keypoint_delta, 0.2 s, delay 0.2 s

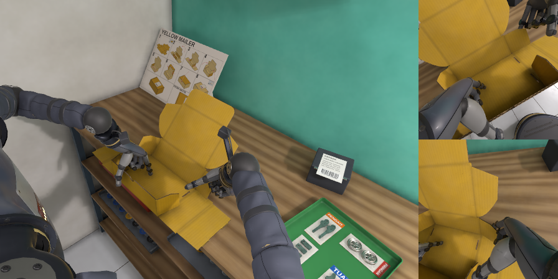R 14 610 570, -74 65 16, 59 52 62, 72, tips 15 -12 123, 15 107 123, 6 44 74, -10 41 67, -22 39 59. L -196 652 630, -3 94 -34, -69 -26 -67, 69, tips 16 8 123, 15 -108 123, 6 -44 74, -10 -40 66, -21 -39 60. Base. Camera 1501, 4 61 79, 100 -6 0

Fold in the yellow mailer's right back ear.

R449475504502502502497497497t501500501i500498501m500500500r500500500l500500500 L500513501500495502478497480t500499501i499516504m500500500r500500499l500500499 B500500500
